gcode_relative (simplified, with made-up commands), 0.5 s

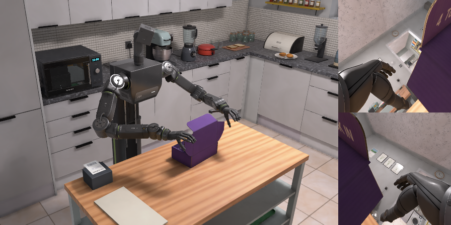R 653 -173 204, 72 27 -64, 60 23 77, 72, tips 12 -3 104, 18 82 105, 3 81 106, -10 82 103, -23 82 89. L 662 202 204, 71 -30 -64, -59 26 -77, 72, tips 13 3 104, 18 -81 106, 3 -82 105, -11 -82 102, -23 -82 89. Base. Camera 1665 -1339 1107, -64 64 -42, 70 71 1

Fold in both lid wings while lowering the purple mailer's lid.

T1 G91 G1 X-1.0 Y23.2 Z-0.7 A0.0 B0.0 C1.0 S71.7
T2 G91 G1 X-9.7 Y-19.7 Z0.0 A0.0 B0.0 C1.0 S72.0
